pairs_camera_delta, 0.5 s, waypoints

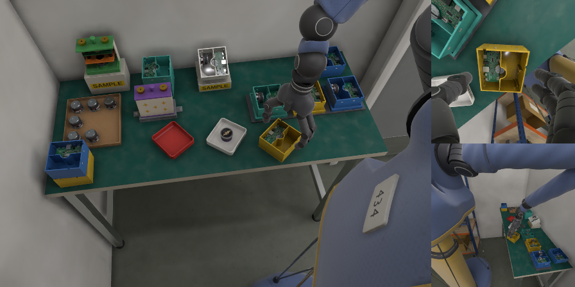R 214 -43 1069, -9 61 79, 74 57 -36, 112, tips 0 -68 177, 15 66 178, -15 66 178. Base. Camera 980, -1 -52 -85

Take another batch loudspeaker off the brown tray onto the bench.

position x=-52 y=-7 z=-9 rotation rx=+1.1 ry=-4.2 rz=-6.0 grip=-33 thumb thumb_x=+0 thumb_y=+15 thumb_z=+0 index index_x=+0 index_y=-19 index_z=+0 middle middle_x=+0 middle_y=-20 middle_z=+0 | base forward=+0 left=+0 turn_left=+0.0
